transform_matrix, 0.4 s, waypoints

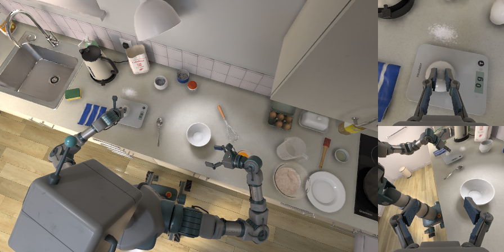R 338 -268 1136, 10 87 -49, 91 -28 -30, 96. L 542 312 947, 58 8 -81, 13 -99 -1, 18. Base. Camera 119 -194 2196, 31 6 -95, 22 -98 1
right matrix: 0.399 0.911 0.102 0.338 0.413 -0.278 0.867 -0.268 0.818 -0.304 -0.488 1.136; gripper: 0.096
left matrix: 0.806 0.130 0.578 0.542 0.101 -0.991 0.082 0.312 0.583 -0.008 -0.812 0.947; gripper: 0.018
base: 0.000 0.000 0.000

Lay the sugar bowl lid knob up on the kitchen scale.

right matrix: 0.399 0.911 0.102 0.338 0.414 -0.278 0.867 -0.268 0.818 -0.303 -0.488 1.135
left matrix: 0.806 0.130 0.577 0.542 0.101 -0.992 0.082 0.312 0.583 -0.008 -0.813 0.939; gripper: 0.009
